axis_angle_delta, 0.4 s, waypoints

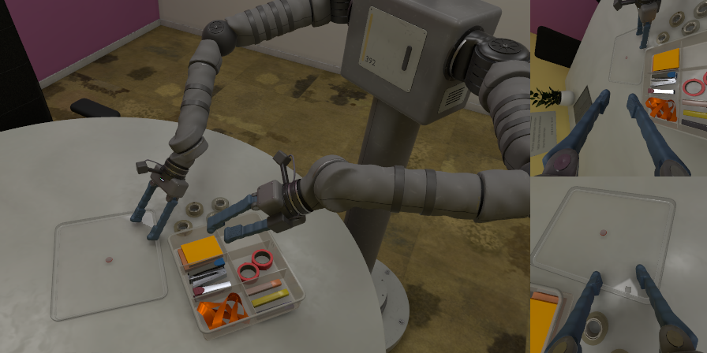R 734 -163 23, 60 6 -80, 11 -99 0, 68. L 684 144 258, 57 -55 -62, -62 21 -76, 35. Camera 1000 661 916, -47 -59 -65, -81 59 5

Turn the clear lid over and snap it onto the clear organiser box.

right position: -1.1 -2.3 1.5; rotation: -0.12 0.27 0.95 1.2; gripper: 5.8
left position: 0.1 0.0 0.0; rotation: -0.06 0.57 0.82 0.4
